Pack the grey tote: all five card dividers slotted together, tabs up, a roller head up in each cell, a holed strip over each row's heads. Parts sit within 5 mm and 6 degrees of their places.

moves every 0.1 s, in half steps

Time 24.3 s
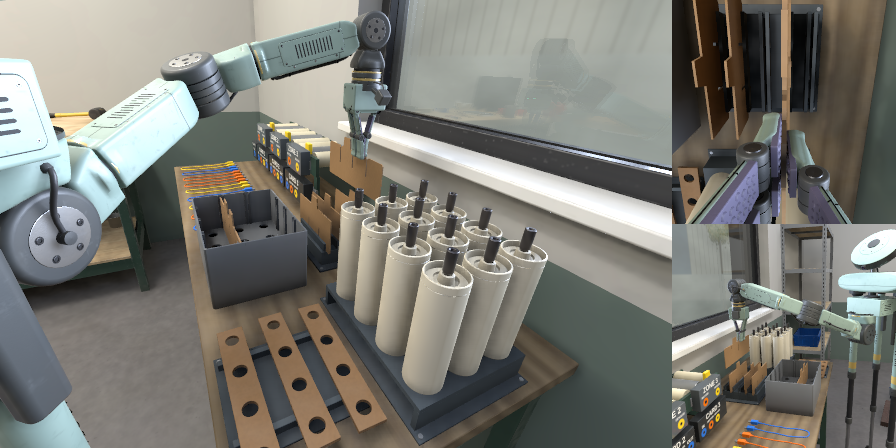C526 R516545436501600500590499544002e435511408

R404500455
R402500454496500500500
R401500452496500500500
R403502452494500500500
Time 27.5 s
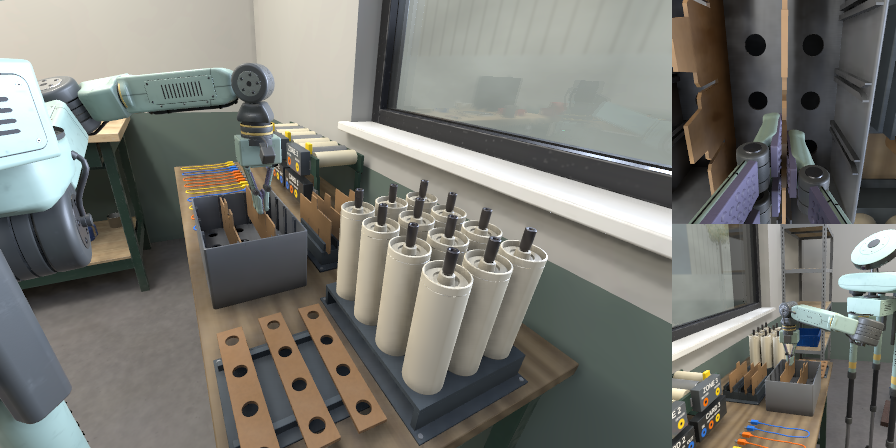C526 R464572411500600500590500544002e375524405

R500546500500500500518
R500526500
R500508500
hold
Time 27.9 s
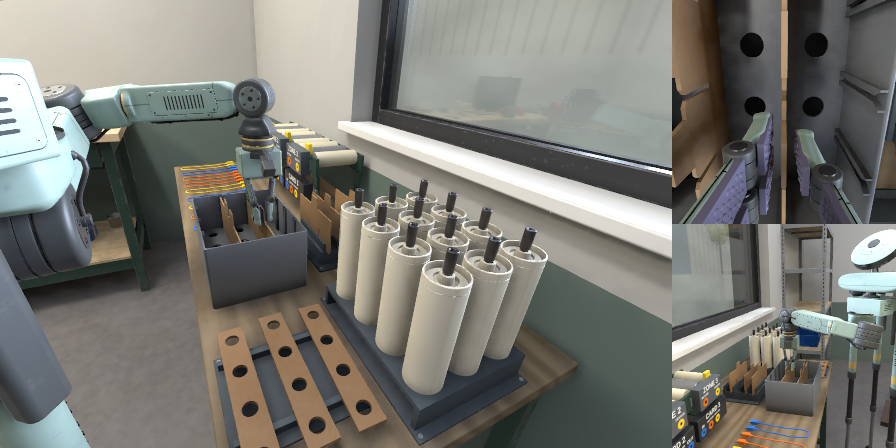C526 R464577411500600500590500544020e374527405

hold
hold
hold
hold
R500480500
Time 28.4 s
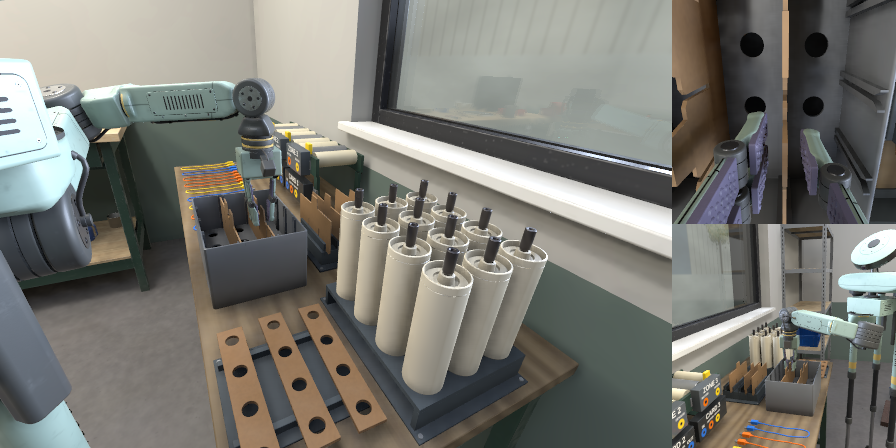C526 R464576410500600500590500544024e374527405

R500460500
R504442501
R508434507
R523448519
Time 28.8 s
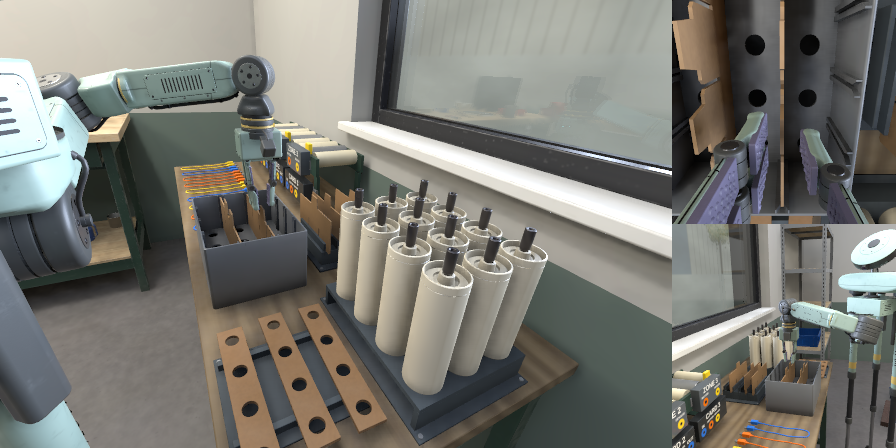C526 R464567411500600500590500544024e376521405

R541470533
R559490548
R572498559
R578500564
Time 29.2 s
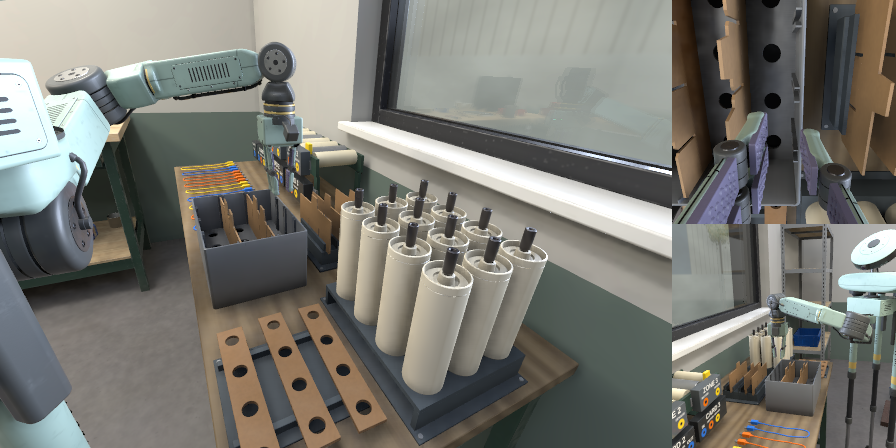C526 R476561420500600499590501544024e388519409

R578502564
R563506554
R550512543
R531522525
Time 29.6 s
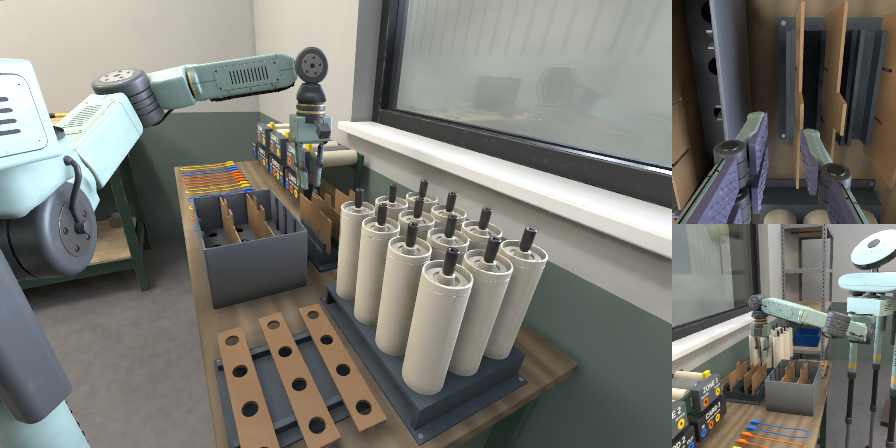C526 R490562432500600499590501544024e404519413

R515528512
R505520504
hold
hold
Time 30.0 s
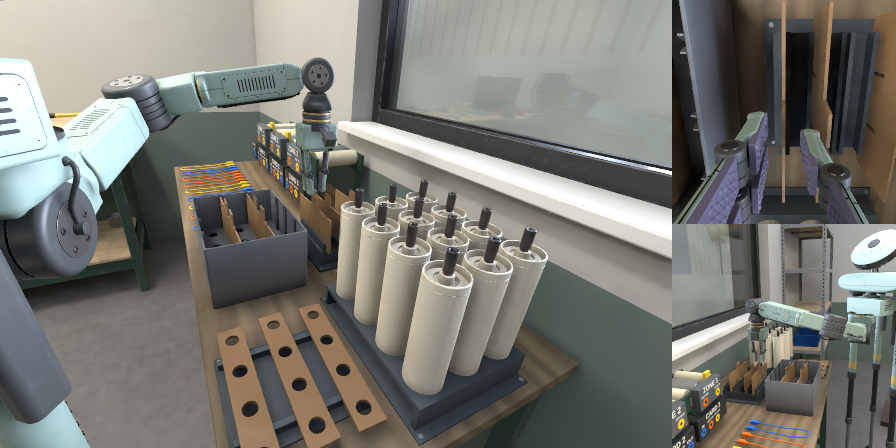C526 R492566433500600499590500544024e406521413

hold
R497514501
R497528501
R498540499
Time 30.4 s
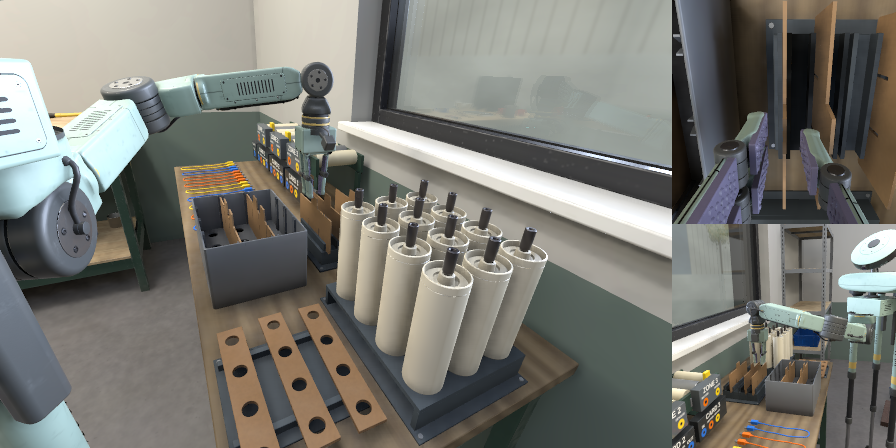C526 R492568434500600500590500544024e405523414

R501544498
R500540500
R500530500
R500516500
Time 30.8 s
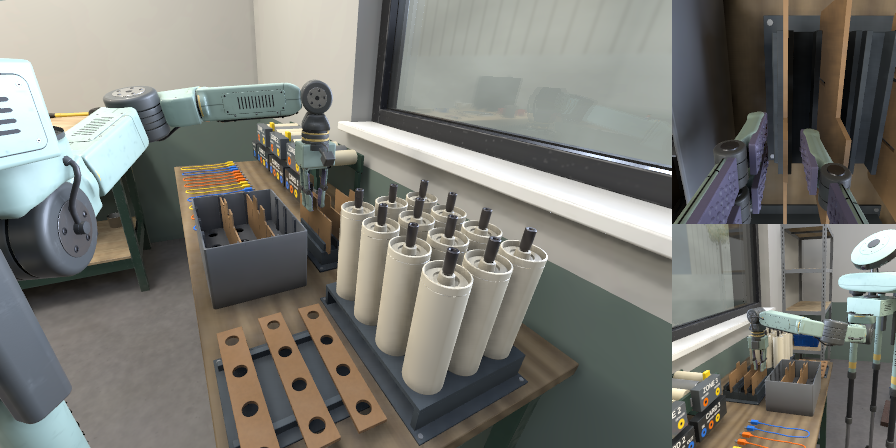C526 R492577433500600500590500544024e404527414

R500504500
hold
R500498500500500500476
R500500500
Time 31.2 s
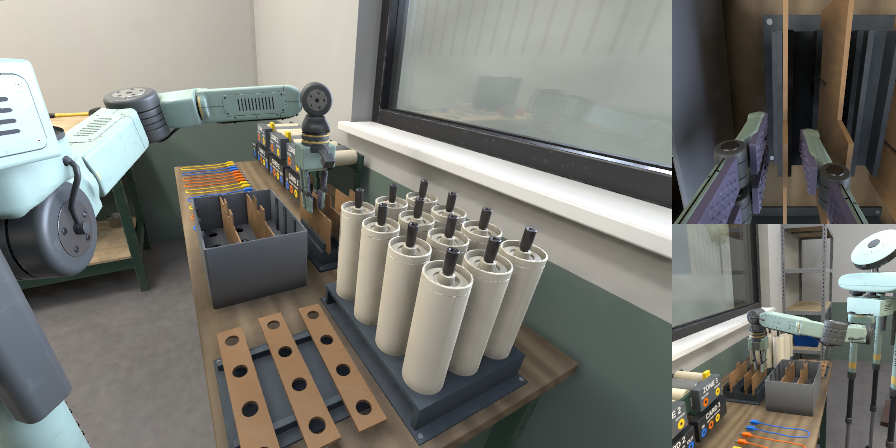C526 R492578433500600500590500544021e404527415

hold
hold
hold
hold
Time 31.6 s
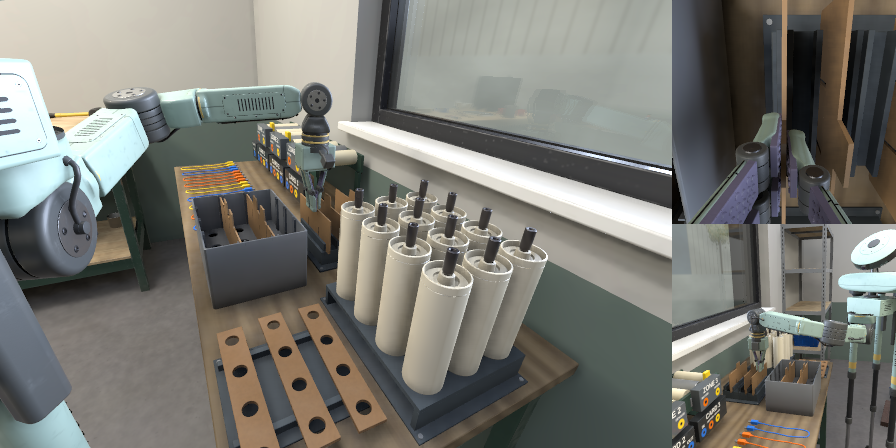C526 R492578433500600500590500544003e404527415

hold
hold
hold
hold
R500478500
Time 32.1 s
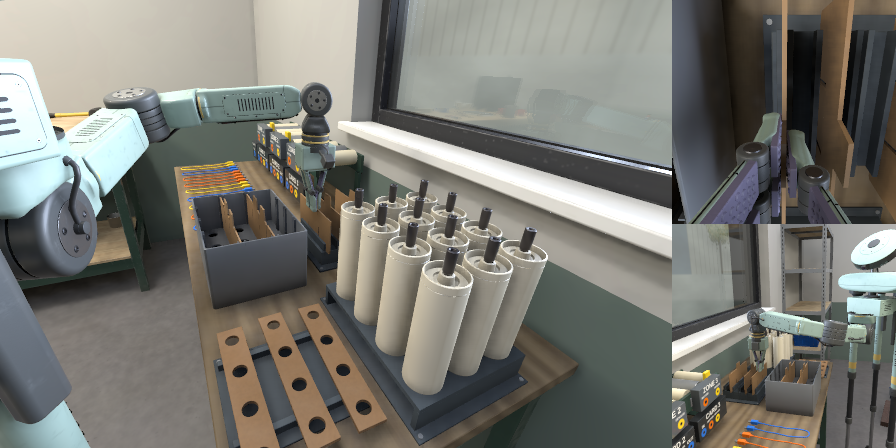C526 R492578433500600500590500544002e404527415

R500452500
R500424500
R500406500
R500396500
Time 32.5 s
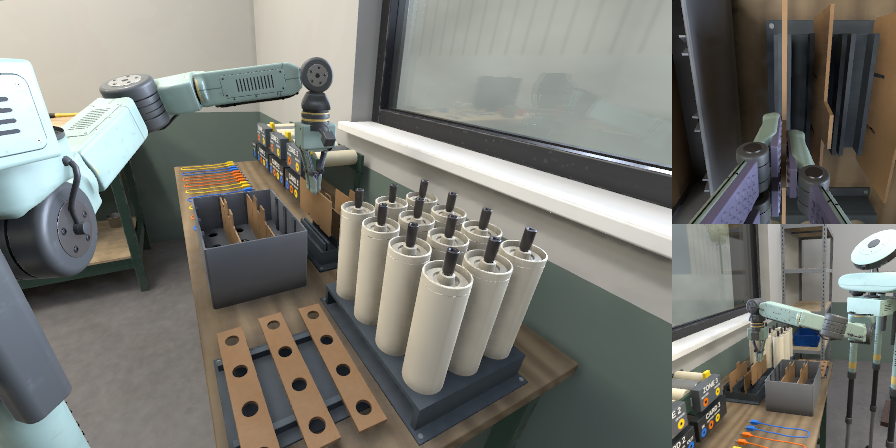C526 R492563434500600500590500544002e406520413

R498400499
R490420498500496500500
R481452499500490500500
R478474500500482500500
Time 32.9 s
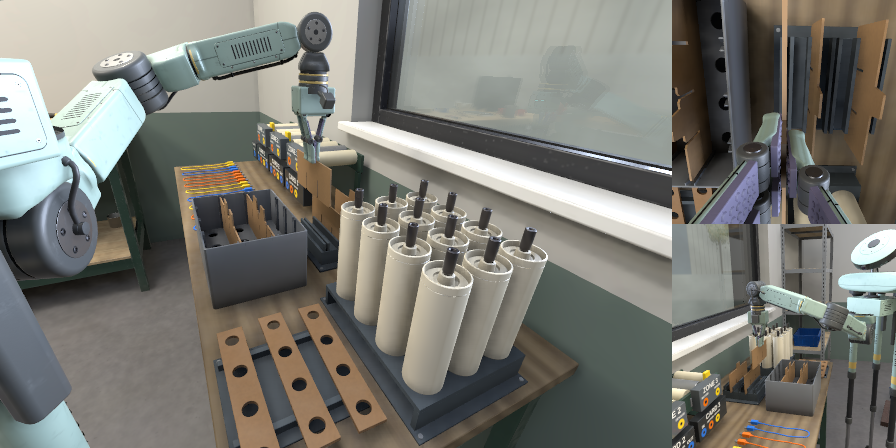C526 R490546433500600500589500547002e406512410

R479486498500476500500
R475494497500472500500
R471498498499468497500
R465500497499464497500
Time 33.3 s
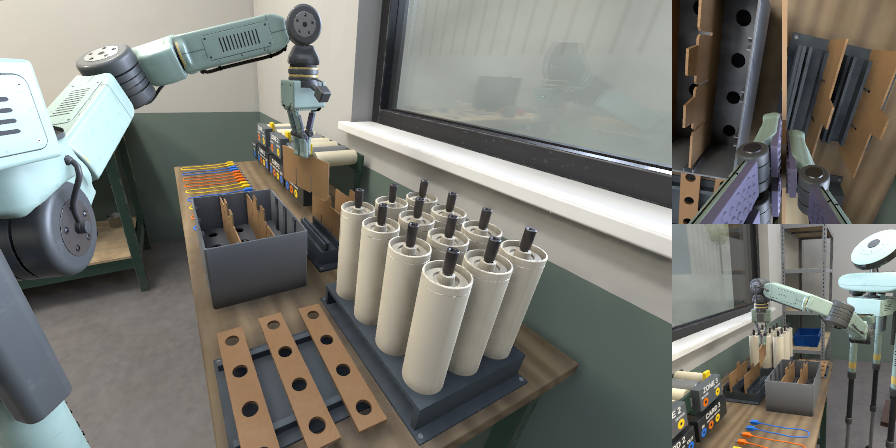C526 R484544433501600500577499564002e401510408

R461500496498464499500
R461500496498464499500
R461500496499462497500
R461500496499462497500
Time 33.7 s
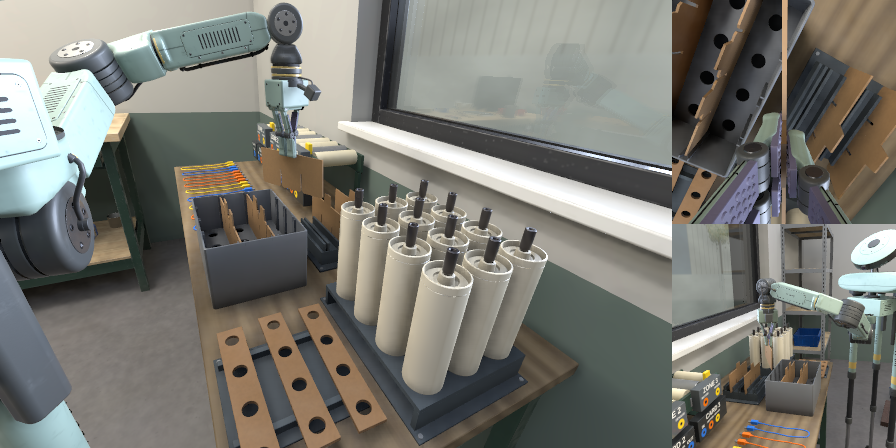C526 R476544432503600500557499582002e392508406

R459500495498462499500
R461500496498464499500
R461500496499462497500
R461500496499464497500
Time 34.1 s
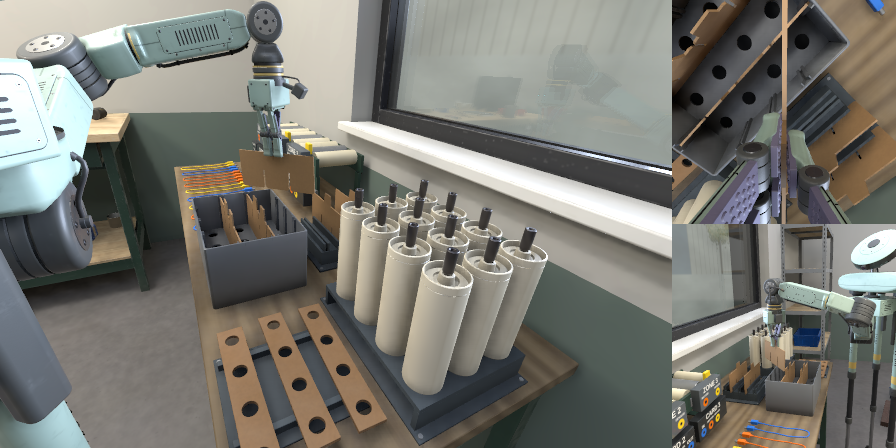C526 R467544431505600500531499595002e382507402

R461500496498464499500
R460498498498462499500
R458498497500462500500
R459500495501464498500e463502479
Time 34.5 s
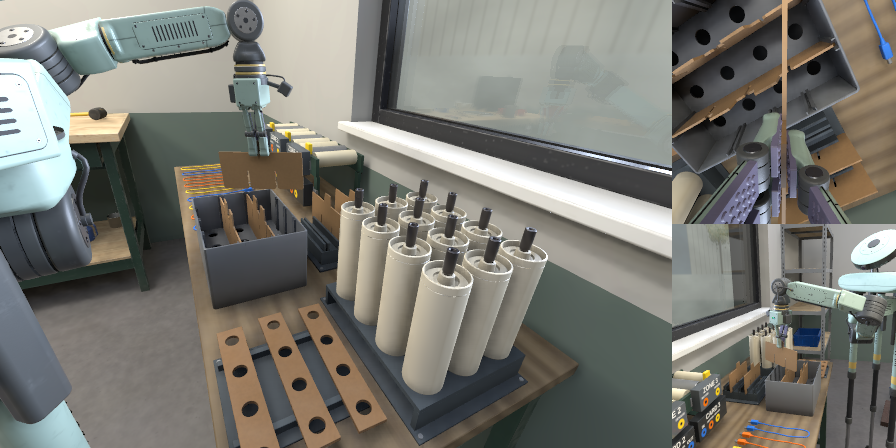C526 R459544430505600501503499600002e374505396

R461500496499464497500e464522488
R461502496498464499500e466520489
R461500496498464499500
R461500496498464499500
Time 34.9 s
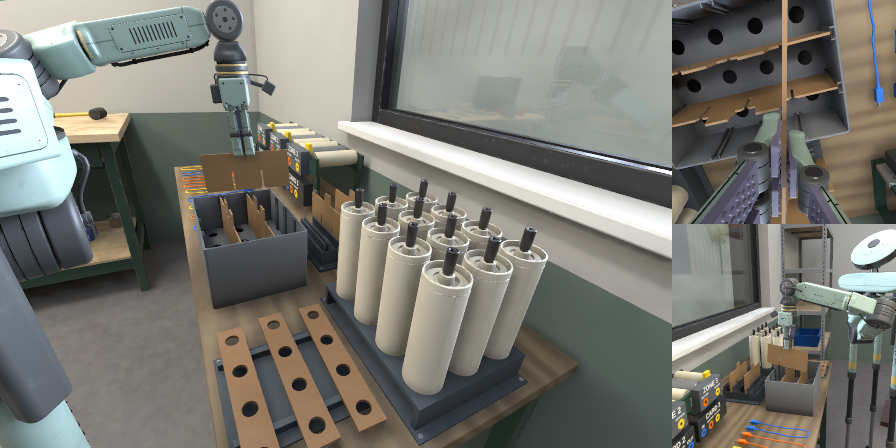C526 R450544429506600502476500597002e366508393

R465500497500468500500
R473500498500474500500
R482500497501482498500
hold
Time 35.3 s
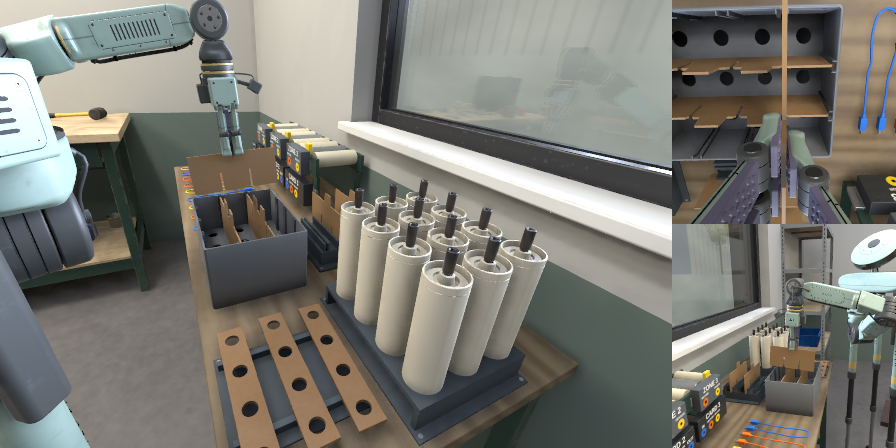C526 R444544429507600503457500590002e361506388

R497500501500498500500
hold
R500500500
hold
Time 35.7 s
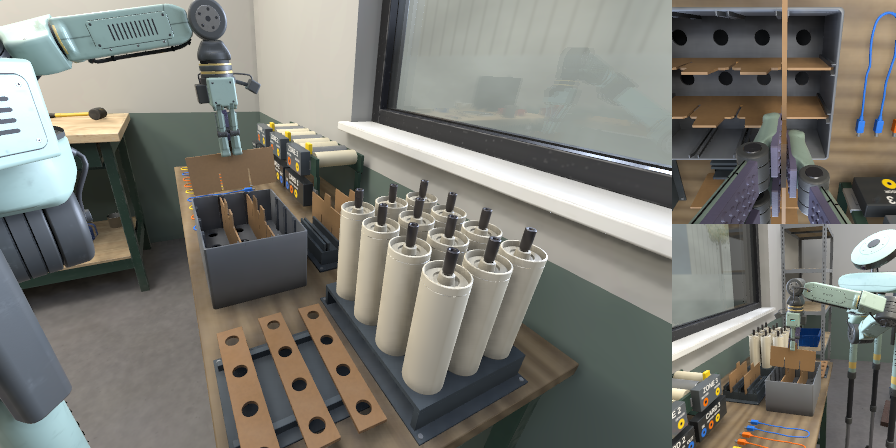C526 R444544429507600503456500590002e361506388

R503510499
R503524497
R503530497
R501528498
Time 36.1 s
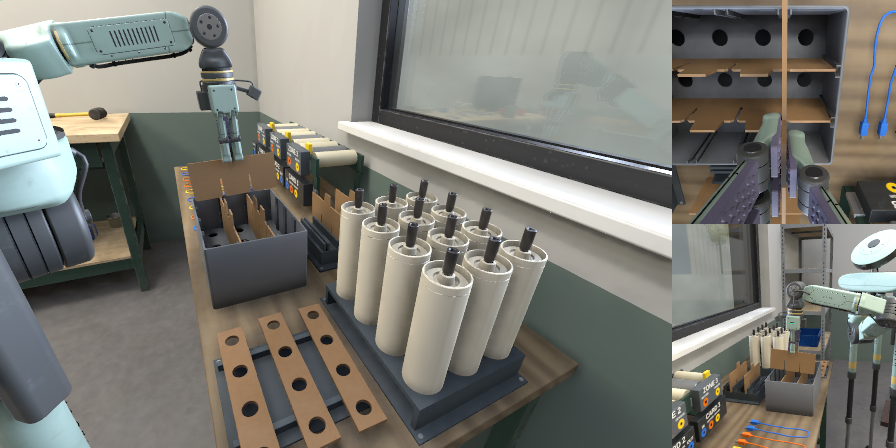C526 R444548428507600503457500590002e361508388

R500524500
R498520499
R496514499
R494508498
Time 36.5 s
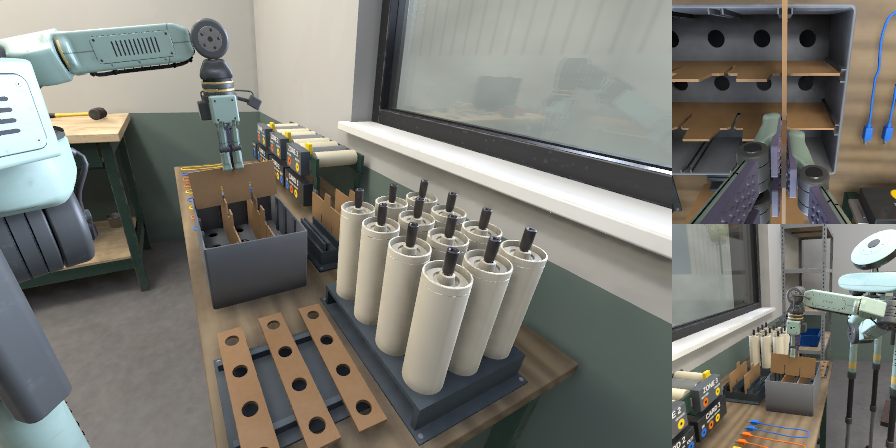C526 R444553428507600503457500590002e360510389

R498510499499500502500
R504514501496500505500
R507516503495500507500
R507518505497500507500
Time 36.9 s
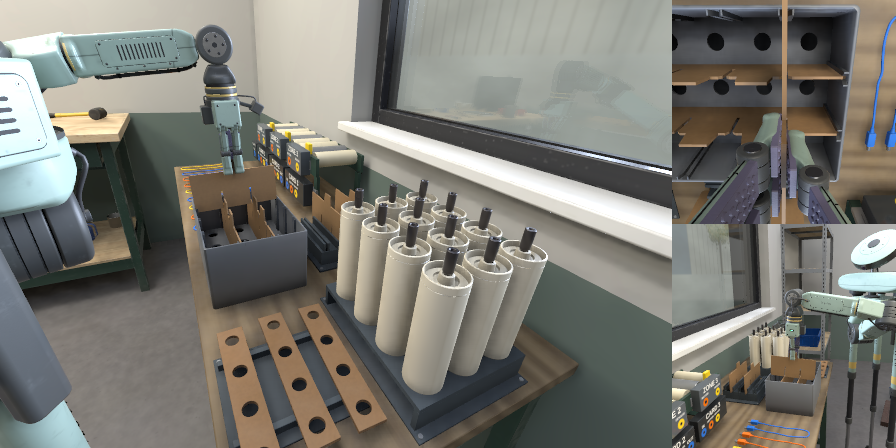C526 R444555428504600501456500590002e361510390

R505522504497500507500
R506528502
R504536501499500502500
R502544501
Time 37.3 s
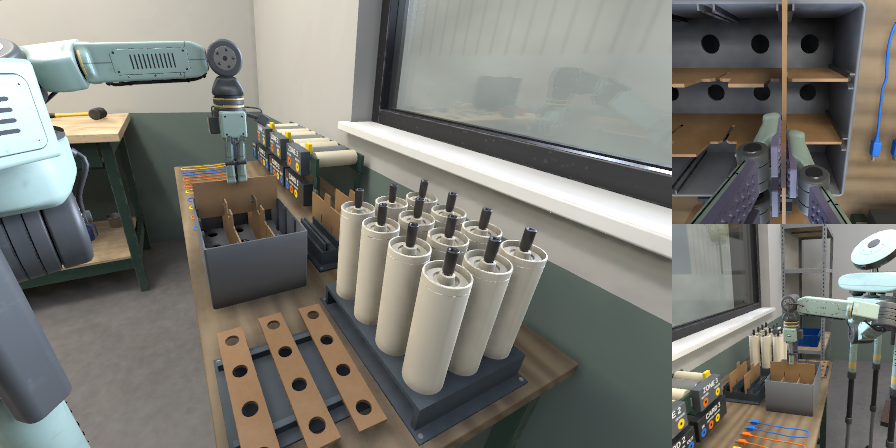C526 R445561429500600500456500590002e363511392

R500552500
R501556498
R500552500
R500544500500500500518
